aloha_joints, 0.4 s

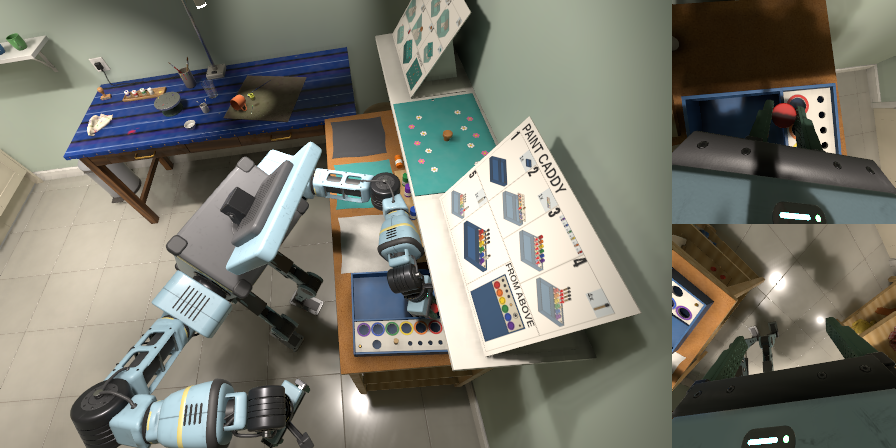R joints 8 131 37 105 126 -84 35, 469 -334 233, 0 0 -100, 0 -100 0, 110. L joints 126 20 -88 81 63 -85 74, 675 101 106, 48 10 -87, 21 -98 0, 30. Torso joints 304. Base. Camera 672 -261 1127, -35 41 -84, 87 48 -12
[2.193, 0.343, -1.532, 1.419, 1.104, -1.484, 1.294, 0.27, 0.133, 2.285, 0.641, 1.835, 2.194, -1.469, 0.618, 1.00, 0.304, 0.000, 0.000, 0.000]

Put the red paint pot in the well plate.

[2.169, 0.246, -1.531, 1.263, 1.082, -1.425, 1.232, 0.22, 0.133, 2.285, 0.641, 1.836, 2.195, -1.469, 0.618, 1.00, 0.304, 0.000, 0.000, 0.000]
